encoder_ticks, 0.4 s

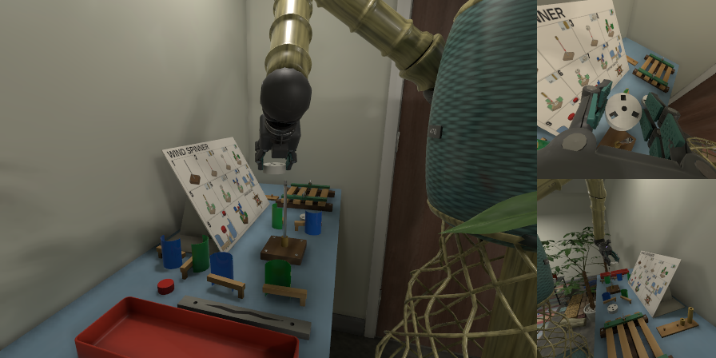R joints 127 -5 51 113 -70 -96 -7, 563 12 241, 19 -79 -59, -98 -22 -2, 57. Torso joints 697. Base. Camera 474 652 344, 16 -96 -23, -99 -16 0
3491,1994,2634,3334,1251,951,1968,57,697,0,0,2048

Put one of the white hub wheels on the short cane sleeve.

3491,1992,2642,3361,1305,953,2032,45,697,0,0,2048
